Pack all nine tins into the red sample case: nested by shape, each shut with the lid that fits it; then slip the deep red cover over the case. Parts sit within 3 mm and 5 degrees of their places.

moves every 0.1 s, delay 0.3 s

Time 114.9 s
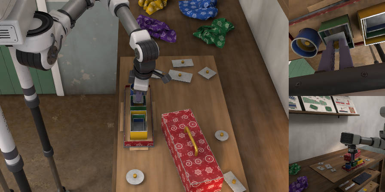C545 R495745491488599510492509401010e456667561

hold
hold
hold
R500501499
R500503499
R500504500
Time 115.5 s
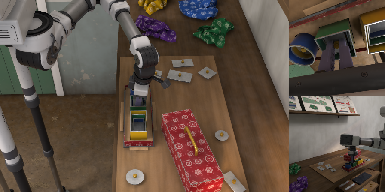C545 R495750491488599510492509401010e457671561

R500503499
R500502499498500500500
R500501500493499500500
R500501501490499500500
R501501501
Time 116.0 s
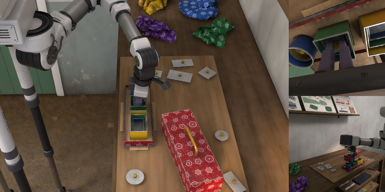C545 R495751490488599510492509401010e458672561

R502502500498500498500
R501502499500500495500
R499502500500500493500
R498503501500500492500
R499503500500500493510
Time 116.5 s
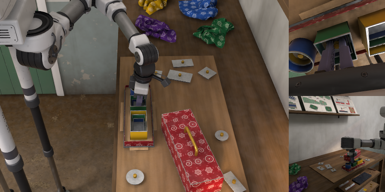C545 R496752491490600500493499400010e452675564

R499502500500500496504
R500501500500500499500
hold
hold
hold
